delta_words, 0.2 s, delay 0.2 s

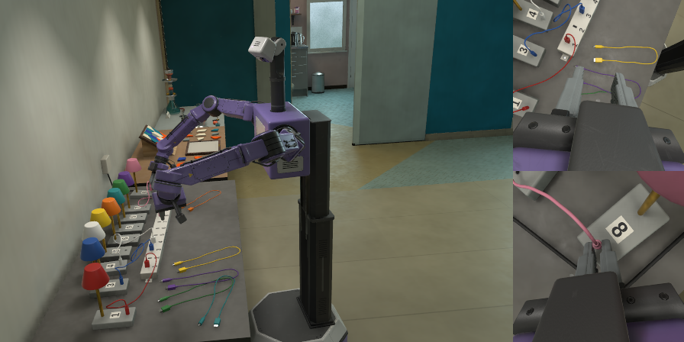R -575 881 2141, -32 83 -46, -82 0 58, 10. L -309 640 1316, -18 77 61, 94 -5 34, 40. Base. Camera 1757, -2 36 93, 100 4 0

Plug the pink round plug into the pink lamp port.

R right 1 down 19 tipaway 0 close 10 L right 0
